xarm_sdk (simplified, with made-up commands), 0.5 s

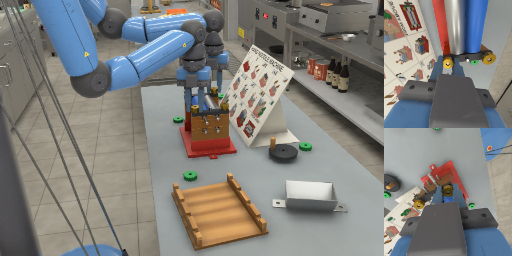R 466 -107 159, 0 0 -100, -85 52 0, 26. L 590 21 159, 0 0 -100, -86 52 0, 25. Base. Camera 64 -1124 600, 32 85 -42, 93 -37 -4
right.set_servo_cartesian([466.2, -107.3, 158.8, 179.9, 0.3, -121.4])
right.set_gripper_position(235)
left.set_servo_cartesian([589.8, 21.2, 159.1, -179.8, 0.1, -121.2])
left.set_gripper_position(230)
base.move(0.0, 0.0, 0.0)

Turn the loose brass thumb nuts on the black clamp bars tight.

right.set_servo_cartesian([466.7, -107.6, 158.5, 179.9, 0.3, -121.9])
right.set_gripper_position(361)
left.set_servo_cartesian([590.0, 21.1, 158.8, -179.8, 0.1, -122.1])
left.set_gripper_position(365)
base.move(0.0, 0.1, 0.0)
